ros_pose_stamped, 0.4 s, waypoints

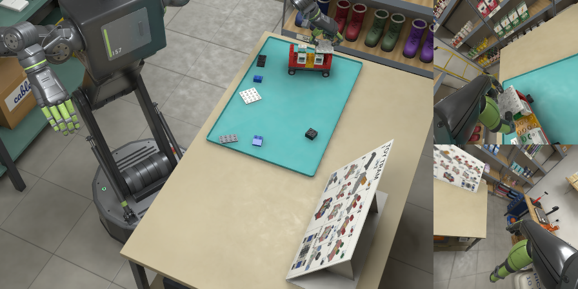R 367 -325 1263, 0 0 -100, 100 0 0, 96, tips 15 -12 123, 21 106 124, 4 106 125, -13 107 122, -28 104 102. L 336 671 943, 0 0 -100, -67 -75 0, 30, tips 16 -17 108, 16 -78 109, 6 -45 62, -10 -43 56, -22 -42 51. Base. Camera 1391 -532 2323, -52 34 -78, 58 81 -3
right_pose: {position: {x: 0.3669, y: -0.3250, z: 1.2630}, orientation: {x: -0.708, y: -0.707, z: 0.000, w: 0.000}}
right_gripper: {position: 0.0960}
right_thumb: {thumb_x: 0.0150, thumb_y: -0.0121, thumb_z: 0.1231}
right_index: {index_x: 0.0211, index_y: 0.1057, index_z: 0.1242}
right_middle: {middle_x: 0.0040, middle_y: 0.1063, middle_z: 0.1253}
right_ring: {ring_x: -0.0125, ring_y: 0.1067, ring_z: 0.1216}
right_little: {little_x: -0.0281, little_y: 0.1044, little_z: 0.1022}
left_pose: {position: {x: 0.3359, y: 0.6712, z: 0.9433}, orientation: {x: -0.935, y: 0.356, z: 0.003, w: 0.001}}
left_gripper: {position: 0.0297}
left_thumb: {thumb_x: 0.0157, thumb_y: -0.0166, thumb_z: 0.1083}
left_index: {index_x: 0.0157, index_y: -0.0778, index_z: 0.1086}
left_middle: {middle_x: 0.0060, middle_y: -0.0448, middle_z: 0.0623}
left_ring: {ring_x: -0.0100, ring_y: -0.0428, ring_z: 0.0558}
left_little: {little_x: -0.0219, little_y: -0.0422, little_z: 0.0508}
base: {forward: 0.0000, left: 0.0000, turn_left: 0.000}

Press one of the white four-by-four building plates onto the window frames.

right_pose: {position: {x: 0.3677, y: -0.3246, z: 1.2629}, orientation: {x: -0.708, y: -0.706, z: 0.000, w: 0.000}}
right_thumb: {thumb_x: 0.0149, thumb_y: -0.0120, thumb_z: 0.1231}
left_pose: {position: {x: 0.3331, y: 0.6750, z: 0.9310}, orientation: {x: -0.934, y: 0.358, z: 0.004, w: 0.000}}
left_gripper: {position: 0.0147}
left_thumb: {thumb_x: 0.0159, thumb_y: -0.0258, thumb_z: 0.1067}
left_index: {index_x: 0.0170, index_y: -0.0687, index_z: 0.1063}
left_middle: {middle_x: 0.0060, middle_y: -0.0448, middle_z: 0.0622}
left_ring: {ring_x: -0.0101, ring_y: -0.0430, ring_z: 0.0557}
left_little: {little_x: -0.0215, little_y: -0.0422, little_z: 0.0507}
